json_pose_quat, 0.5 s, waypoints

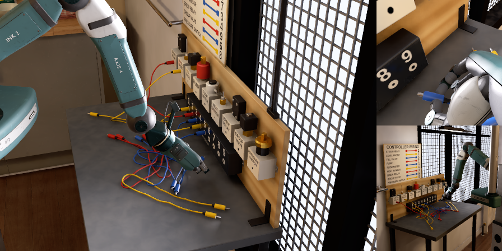R 594 177 55, 24 66 -71, 72 -61 -33, 1, tips 17 34 106, 19 56 108, 7 45 62. Base. Camera 722 -908 808, -12 86 -50, 99 14 0
{"arm": {"position": [0.594, 0.177, 0.055], "rotation": [0.288, -0.862, -0.335, -0.249], "gripper": 0.001, "thumb": [0.017, 0.034, 0.106], "index": [0.019, 0.056, 0.108], "middle": [0.007, 0.045, 0.062]}, "base": [0.000, 0.000, 0.000]}

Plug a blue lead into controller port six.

{"arm": {"position": [0.547, 0.256, 0.065], "rotation": [0.378, -0.899, -0.146, -0.165], "gripper": 0.000, "thumb": [0.020, 0.045, 0.101], "index": [0.020, 0.045, 0.102]}}
